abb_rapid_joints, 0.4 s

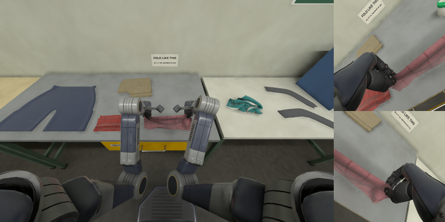R joints -56 38 56 109 -24 -91 -19, 491 -114 992, 0 1 -100, 99 10 0, 0, tips 16 42 122, 21 56 125, 4 56 125, -13 51 121, -28 53 110. L joints -36 27 25 109 -14 -96 -1, 489 106 993, 1 0 -100, -100 8 -1, 0, tips 18 -37 124, 24 -49 125, 4 -49 125, -13 -47 122, -27 -49 109. Torso joints 635. Base. Head 0 50. Camera 104 1 1492, 65 0 -76, 0 -100 0
T_ROB_R: MoveAbsJ [-56.1,37.5,56.2,109.2,-23.9,-91.0,-19.3], vmax, fine, tool0;
T_ROB_R: g_MoveTo 0.0;
T_ROB_R: Set_thumb [15.8,41.6,122.2];
T_ROB_R: Set_index [20.8,55.8,124.9];
T_ROB_R: Set_middle [4.5,55.9,124.7];
T_ROB_R: Set_ring [-13.0,51.3,121.3];
T_ROB_R: Set_little [-27.9,53.2,109.5];
T_ROB_L: MoveAbsJ [-36.0,26.9,25.4,109.5,-14.1,-95.7,-1.4], vmax, fine, tool0;
T_ROB_L: g_MoveTo 0.0;
T_ROB_L: Set_thumb [17.8,-36.8,124.3];
T_ROB_L: Set_index [23.9,-48.9,125.2];
T_ROB_L: Set_middle [3.9,-49.1,125.2];
T_ROB_L: Set_ring [-12.8,-47.2,121.6];
T_ROB_L: Set_little [-27.2,-49.1,109.5];
Set_torso [634.8];
Set_base [0.0,0.0,0.0];
Set_head [0.1,49.9];

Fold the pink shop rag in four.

T_ROB_R: MoveAbsJ [-55.9,37.6,56.2,108.9,-23.8,-90.9,-19.4], vmax, fine, tool0;
T_ROB_R: Set_thumb [16.8,54.5,117.0];
T_ROB_R: Set_index [20.1,45.7,120.9];
T_ROB_R: Set_middle [3.8,53.4,123.0];
T_ROB_R: Set_ring [-13.0,51.2,121.3];
T_ROB_R: Set_little [-27.8,53.1,109.5];
T_ROB_L: MoveAbsJ [-35.9,27.1,25.5,109.1,-14.1,-95.6,-1.5], vmax, fine, tool0;
T_ROB_L: Set_thumb [17.7,-56.0,116.8];
T_ROB_L: Set_index [19.8,-36.3,120.4];
T_ROB_L: Set_middle [4.3,-43.9,122.3];
T_ROB_L: Set_ring [-12.8,-47.1,121.6];
T_ROB_L: Set_little [-27.1,-49.1,109.5];
Set_base [-23.6,0.0,0.1];
